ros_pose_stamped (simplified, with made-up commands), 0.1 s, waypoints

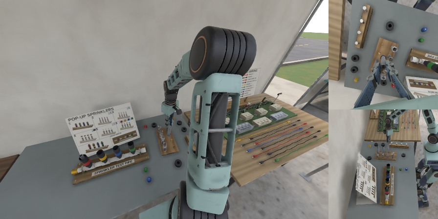R 473 -101 218, 1 0 -100, -48 88 -1, 18. Base. Camera 1 106 754, 74 -27 -62, -34 -94 0
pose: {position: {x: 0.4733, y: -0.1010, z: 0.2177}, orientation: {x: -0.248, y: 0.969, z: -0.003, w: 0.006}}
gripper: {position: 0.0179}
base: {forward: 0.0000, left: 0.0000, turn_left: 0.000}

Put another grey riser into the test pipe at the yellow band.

pose: {position: {x: 0.4704, y: 0.0099, z: 0.2617}, orientation: {x: -0.245, y: 0.970, z: -0.001, w: 0.004}}
gripper: {position: 0.0119}
base: {forward: -0.0004, left: -0.0003, turn_left: 0.000}
